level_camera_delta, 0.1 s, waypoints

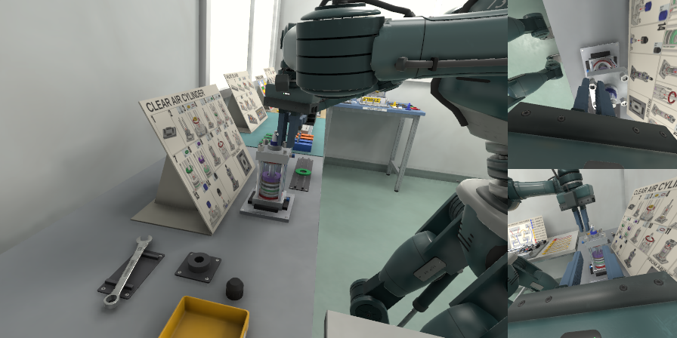R 127 177 856, -32 1 -95, -95 0 32, 34. L 86 179 638, -1 100 0, -82 -1 58, 12. Base. Camera 1143, 3 37 93, 100 -7 0

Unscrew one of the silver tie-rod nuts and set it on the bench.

R500500500500500500500 L497495486500517500488 B500500500
